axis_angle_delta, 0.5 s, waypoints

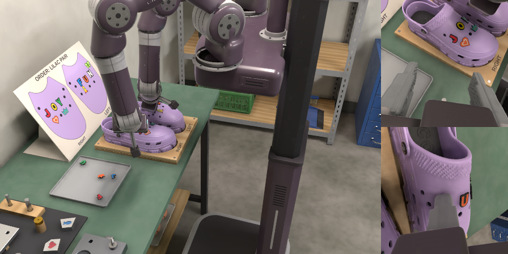R 358 -31 110, 23 -58 -78, 0 -80 60, 0. L 319 220 192, 32 -64 -70, -91 -40 -5, 70. Base. Camera -174 1099 903, 26 -77 -58, -95 -31 -1

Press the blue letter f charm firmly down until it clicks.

right position: -0.1 0.2 0.3; rotation: -0.12 0.99 -0.11 0.2; gripper: 3.0
left position: 0.1 -0.1 0.0; rotation: 0.54 0.84 -0.09 0.1
base: 0.0 0.0 0.0
